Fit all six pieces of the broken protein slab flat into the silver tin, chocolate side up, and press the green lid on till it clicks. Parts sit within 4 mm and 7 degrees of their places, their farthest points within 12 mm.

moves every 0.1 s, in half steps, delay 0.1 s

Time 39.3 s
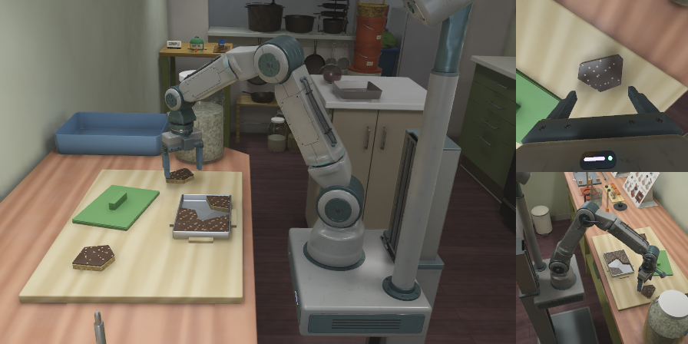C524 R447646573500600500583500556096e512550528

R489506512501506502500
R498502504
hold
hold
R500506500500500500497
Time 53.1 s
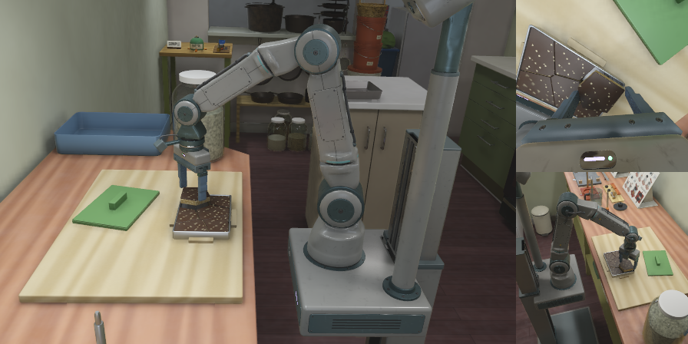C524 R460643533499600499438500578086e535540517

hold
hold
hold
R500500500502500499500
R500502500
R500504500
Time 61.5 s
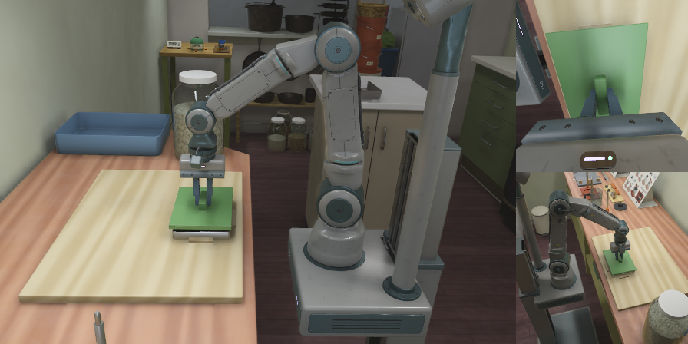C524 R470643518500600500400500497018e544538514

hold
hold
R500500500
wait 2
R500500500
R500502500500502500500
R500506500
R500510500
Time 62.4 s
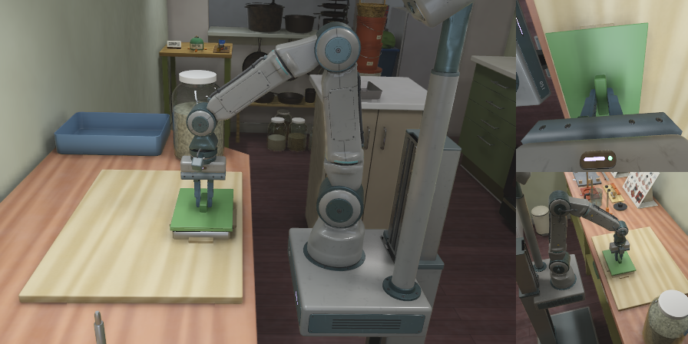C524 R470644518500600500400500497018e544538514

R500512500
R500512500
R500512500
R500508500
hold
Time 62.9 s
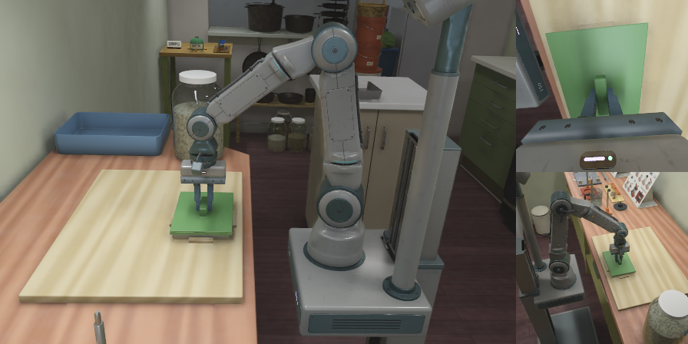C524 R470647518500600500400500498018e542539514

hold
R500514500
R500522500
R500530500
R500534500
R500534500
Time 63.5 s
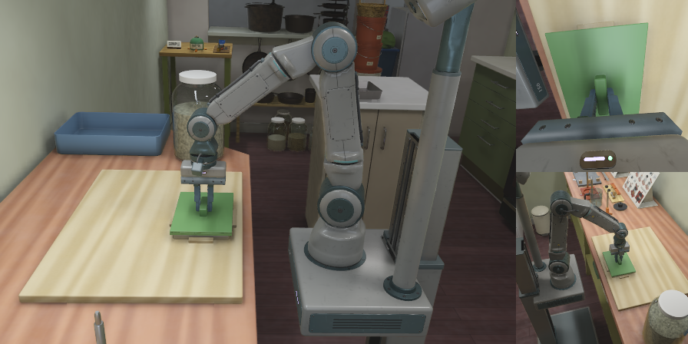C524 R470647518499600500400499498019e542539514

R500532500
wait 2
R500520500
R500510500
R500502500
R500498500
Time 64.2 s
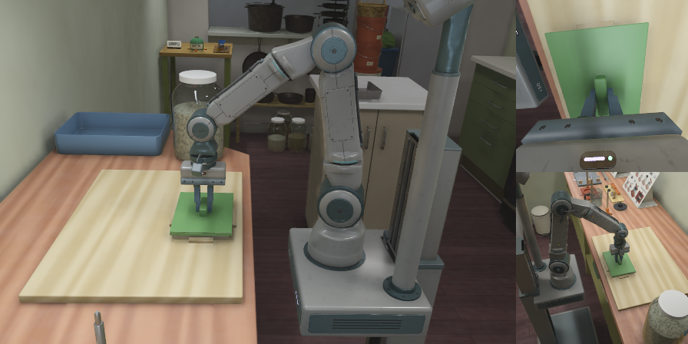C524 R470647518500600500400500498019e542539514

hold
hold
R500498500500500500521
hold
hold
hold
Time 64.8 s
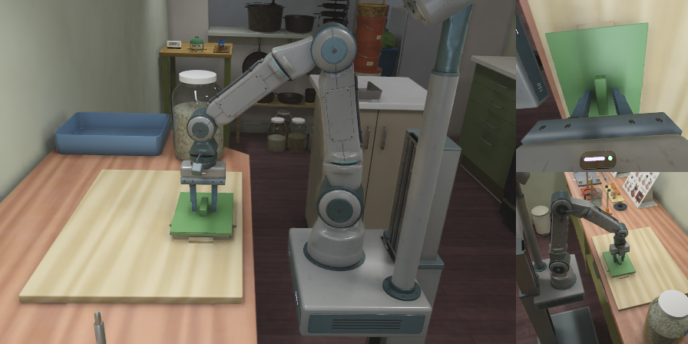C524 R470647518500600500400500498039e542539514

R500498500500500500540
R500486500500500500540
R500468500500500500540
R504446499500500500530
R512428499
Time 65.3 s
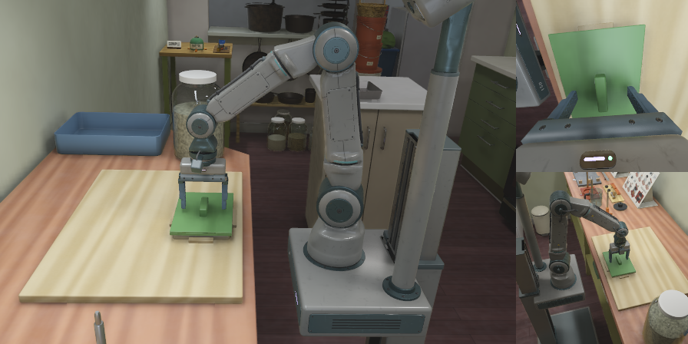C524 R469644518500600500400500498108e544538514

R521422498
R528428498
R532444498
R534460497
R528474498
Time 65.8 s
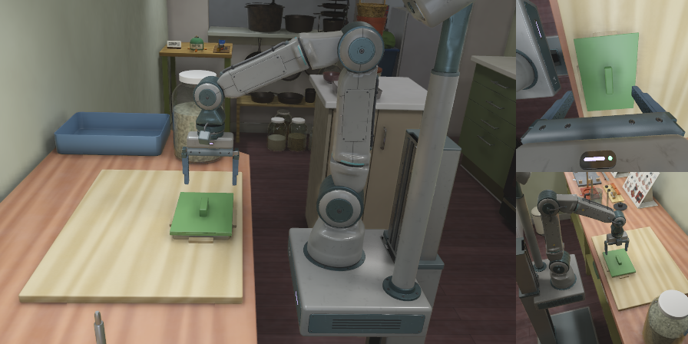C524 R475626518499600500400499498109e557538511

R519484500
hold
hold
R500500500
hold
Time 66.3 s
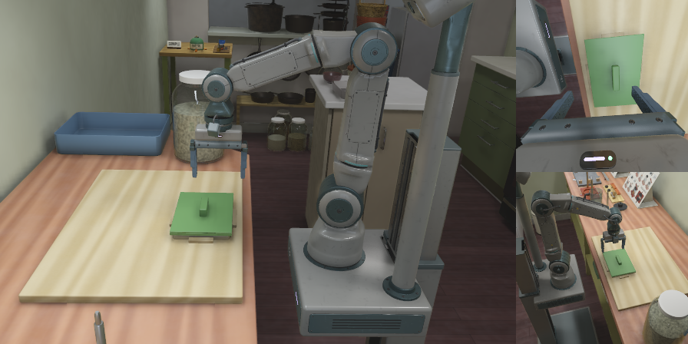C524 R479622517500600500400500498109e563538510

hold
hold
hold
hold
hold
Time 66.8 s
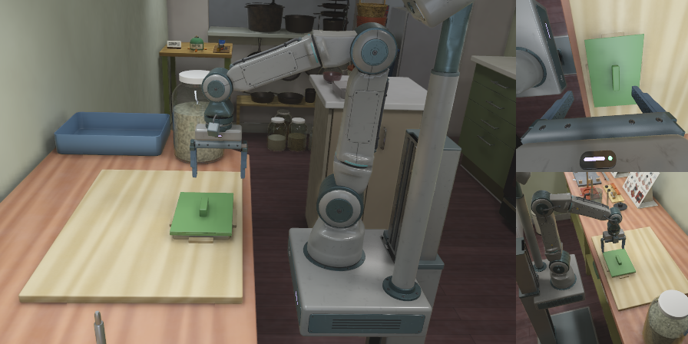C524 R479622517500600500400500498109e563538510

hold
hold
hold
hold
hold
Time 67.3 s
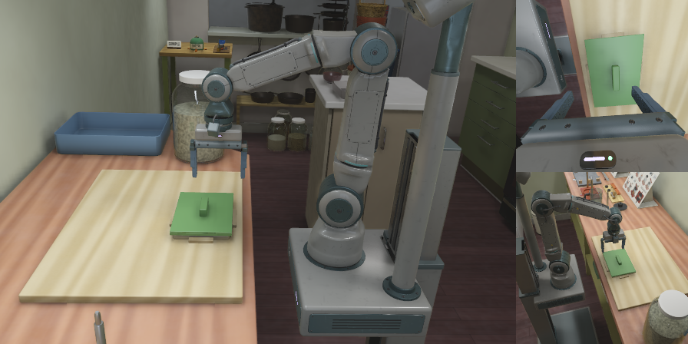C524 R479622517500600500400500498109e563538510

done
